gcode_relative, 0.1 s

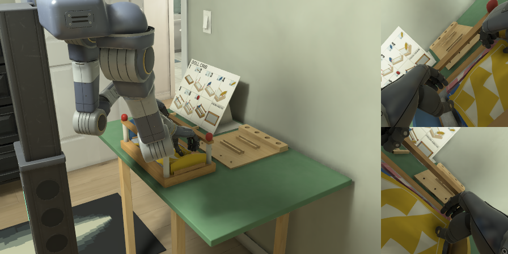R 432 201 79, 22 1 -97, 95 23 22, 32, tips 15 23 124, 21 70 126, 4 70 125, -12 71 122, -27 73 110. L 391 388 130, 5 0 -100, -99 12 -5, 36, tips 15 -21 124, 21 -72 126, 4 -72 126, -12 -73 122, -28 -75 109. Base. Camera -198 -1054 783, 42 82 -40, 89 -46 0

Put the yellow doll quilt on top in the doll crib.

T1 G91 G1 X-0.2 Y0.0 Z-1.8
T2 G91 G1 X0.0 Y0.0 Z0.0 A0.0 B0.0 C0.0 S35.4
